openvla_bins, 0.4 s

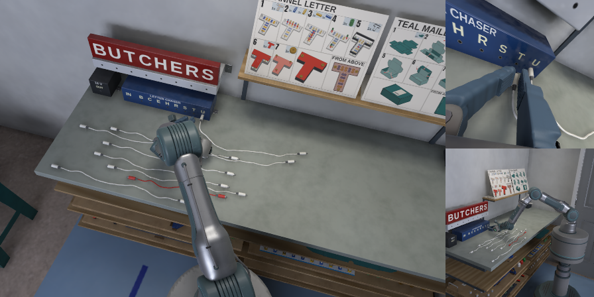R -135 -118 1544, 34 -48 81, 94 20 -28, 10. Base. Camera 1255, 7 -57 -82

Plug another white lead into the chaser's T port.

127 126 133 128 127 127 0 128 128 128
